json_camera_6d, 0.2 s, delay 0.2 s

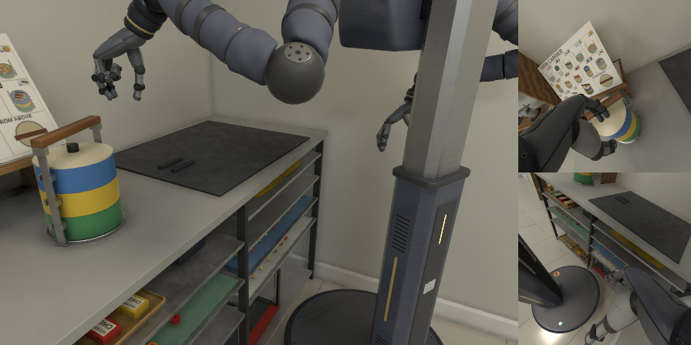R 456 -89 1186, 15 99 3, -97 14 19, 96, tips 15 -12 123, 21 106 124, 4 106 125, -13 107 122, -28 104 102. L -286 -168 779, -2 92 39, 99 8 -14, 41, tips 15 -19 124, 24 -75 126, 7 -74 126, -10 -40 66, -21 -39 60. Base. Camera 1253, 0 -92 -39
{"right": {"position": [0.456, -0.089, 1.186], "rotation": [-0.188, 0.055, -0.981, -0.971, 0.141, 0.194], "gripper": 0.096, "thumb": [0.015, -0.012, 0.123], "index": [0.021, 0.106, 0.124], "middle": [0.004, 0.106, 0.125], "ring": [-0.013, 0.107, 0.122], "little": [-0.028, 0.104, 0.102]}, "left": {"position": [-0.286, -0.168, 0.779], "rotation": [0.155, -0.378, 0.913, 0.988, 0.076, -0.136], "gripper": 0.041, "thumb": [0.015, -0.019, 0.124], "index": [0.024, -0.075, 0.126], "middle": [0.007, -0.074, 0.126], "ring": [-0.010, -0.040, 0.066], "little": [-0.021, -0.039, 0.060]}, "base": [0.000, 0.000, 0.000]}

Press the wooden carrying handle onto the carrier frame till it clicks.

{"right": {"position": [0.456, -0.089, 1.186], "rotation": [-0.188, 0.055, -0.981, -0.971, 0.141, 0.194], "gripper": 0.096, "thumb": [0.015, -0.012, 0.123], "index": [0.021, 0.106, 0.124], "middle": [0.004, 0.106, 0.125], "ring": [-0.013, 0.107, 0.122], "little": [-0.028, 0.104, 0.102]}, "left": {"position": [-0.247, -0.171, 0.787], "rotation": [0.157, -0.382, 0.911, 0.988, 0.068, -0.141], "gripper": 0.041, "thumb": [0.015, -0.019, 0.124], "index": [0.023, -0.075, 0.126], "middle": [0.007, -0.075, 0.126], "ring": [-0.010, -0.041, 0.065], "little": [-0.021, -0.039, 0.060]}, "base": [0.000, 0.000, 0.000]}
